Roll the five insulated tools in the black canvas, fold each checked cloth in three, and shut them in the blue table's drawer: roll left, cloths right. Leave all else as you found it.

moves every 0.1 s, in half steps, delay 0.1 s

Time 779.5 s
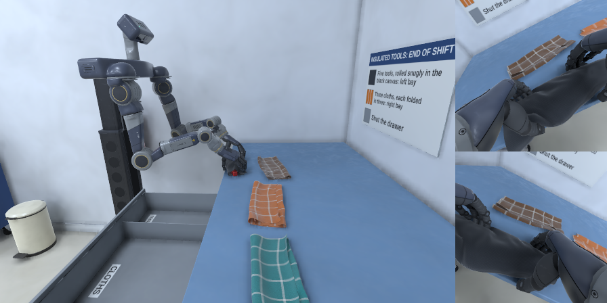C518 R503613535508596525599494490082t515498624i521595625m504595625r487596622l472595607e399589512 L504613571498597474401501510070t516495626i521410626m504410626r488411622l472411609e418586632

L502496500500500504500m500502500r500503500l500501500
Lt499489500i500509500m500504500r500505500l500502500
L500498500500500502500t500488500m500505500r500506500l500503500
Li500509500
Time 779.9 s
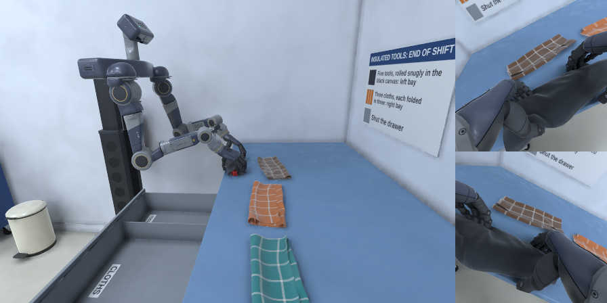C518 R503613535508596525599494490082t515498624i521595625m504595625r487596622l472595607e399589512 L504612571496597474401498510069t516495625i521411625m504410626r488412622l473413609e420586632

L498500500500502502500r500502500
L498500500m500504499
Lt499489500r500501500
L498500500i499507500
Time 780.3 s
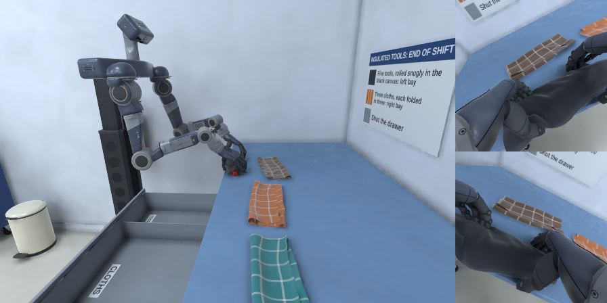C518 R503613535508596525599494490082t515498624i521595625m504595625r487596622l472595607e399589512 L504612571495596474401497511069t516496625i521412625m504411625r487412622l473415609e421585633

Lt499490500m500503500
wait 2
Lt499489500i500507500
Lt499488500i500508500m500504500
Lt499487500
L500500500
hold
L500500500
L502500500
